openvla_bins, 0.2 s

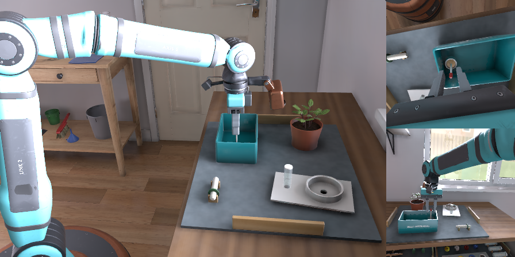R 127 -2 1070, 6 88 47, 9 -48 87, 28. Camera 633, -6 -88 -48

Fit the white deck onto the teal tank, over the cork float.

131 116 117 128 128 128 82
